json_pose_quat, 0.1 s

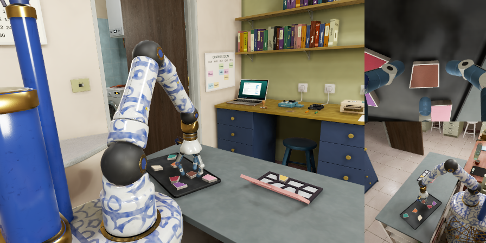R 474 155 27, 1 1 -100, 81 -58 0, 62, tips 0 -39 147, 34 19 147, -33 19 147. Base. Camera -246 -517 506, 69 68 -25, 69 -72 -6
{"arm": {"position": [0.474, 0.155, 0.027], "rotation": [0.003, -0.889, -0.458, -0.006], "gripper": 0.062, "thumb": [0.000, -0.039, 0.147], "index": [0.034, 0.019, 0.147], "middle": [-0.033, 0.019, 0.147]}, "base": [0.000, 0.000, 0.000]}

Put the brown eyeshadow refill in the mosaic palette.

{"arm": {"position": [0.474, 0.155, 0.021], "rotation": [0.003, -0.889, -0.458, -0.007], "index": [0.034, 0.020, 0.147]}}
